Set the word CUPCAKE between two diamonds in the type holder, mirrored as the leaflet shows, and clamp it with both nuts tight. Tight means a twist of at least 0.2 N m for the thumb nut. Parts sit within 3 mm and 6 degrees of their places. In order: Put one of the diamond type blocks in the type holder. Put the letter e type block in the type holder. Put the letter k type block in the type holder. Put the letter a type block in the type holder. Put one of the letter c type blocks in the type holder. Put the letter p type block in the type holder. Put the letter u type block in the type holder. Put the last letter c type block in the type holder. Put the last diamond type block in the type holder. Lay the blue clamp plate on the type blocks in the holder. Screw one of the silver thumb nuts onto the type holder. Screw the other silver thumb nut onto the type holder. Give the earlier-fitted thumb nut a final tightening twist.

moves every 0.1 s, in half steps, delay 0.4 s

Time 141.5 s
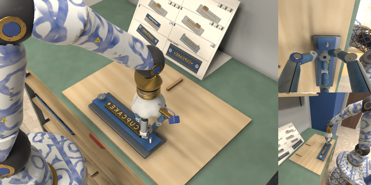C546 R504674380500600500403500474021t500482646i516509646m483510646e449560350

R511504478
R512506477499500498500
R507508486
R502508496
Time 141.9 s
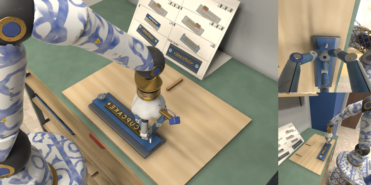C546 R504674380500600500403500474021t500482646i516509646m483510646e449560350

hold
hold
hold
hold
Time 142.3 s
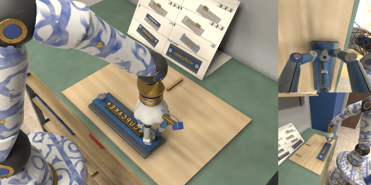C546 R506675376501600499404500474021t500482646i516509646m483510646e450560349

R500504500
R498508501
R498510501
R500510500
R500512500
R500512500
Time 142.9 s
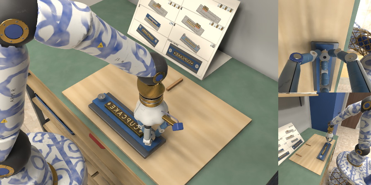C546 R506676376501600499404500474021t500482646i516509646m483510646e451561349

R500510500
R500508500
hold
R500498500
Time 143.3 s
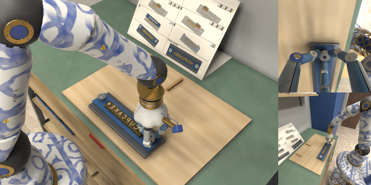C546 R506679376500600499404500474021t500482646i516509646m483510646e452561350

hold
hold
hold
hold
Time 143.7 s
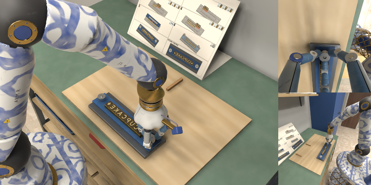C546 R506680376501600499404500474021t500482646i516509646m483510645e453561350

hold
R500500500500522500500
R500500500500550500500
R500500500500580500500
R500500500500604500500t500509496i488495495m511493495
R500500500498614501500
R500500500498618501500
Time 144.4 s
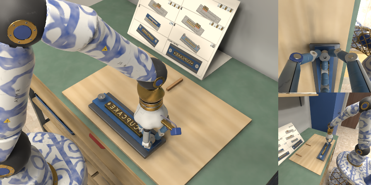C546 R506680376501600499401500484021t500482646i517508646m484510645e453561350

R500500500498618501500
R500500500500618500500
R500500500500618500500
R500500500500618500500
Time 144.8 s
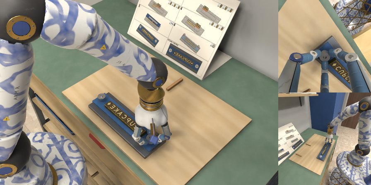C546 R506680376500600499417501555021t500482646i517509646m484510646e452561352

R501502502498618501500
R501500502498618501500
R503500500500618500500
R502500499500618500500
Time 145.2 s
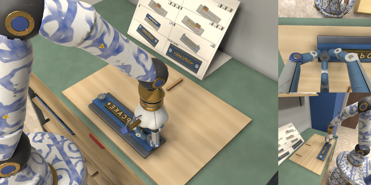C546 R506680376499600499487500599021t500482646i517509646m484510646e452561355

R502500499500618500500
R502500499500618500500
R502500499500618500500
R502500499500618500500i487495494m510493495
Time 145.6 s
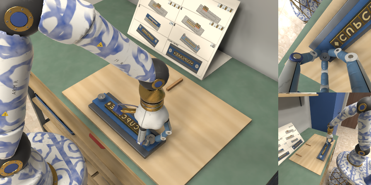C546 R506680376499600500567501574021t500482646i517509646m484510646e451562357

R502500499499618498500
R502500499499618498500
R503500497500618500500
R503500497500618500500
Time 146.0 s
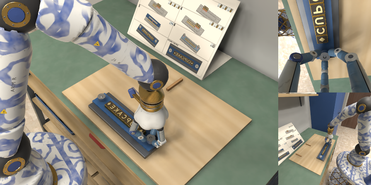C546 R506680376499600501600501499021t500481646i517509646m484510646e449562360

R503500497500618500500
R502500499500616500500
R500500497500618500500e489506530
R500500497497618500500i490495495
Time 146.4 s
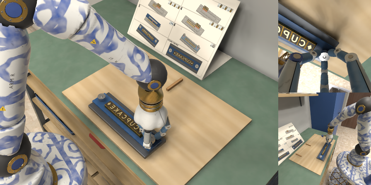C546 R506680376500600501564501423021t500481646i516508646m483509646e448562363

R502500499497618500500
R502500499500610500500
R500500497500570500500
hold
